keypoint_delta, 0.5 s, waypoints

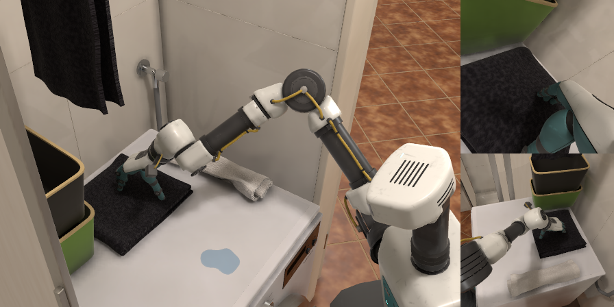R -220 981 984, 0 100 -1, -95 1 32, 96, tips 15 -12 123, 21 106 124, 4 106 125, -13 107 122, -28 104 102. Camera 1029, 1 65 76, 100 -1 0

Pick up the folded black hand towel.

R500517500i500500500r500500500
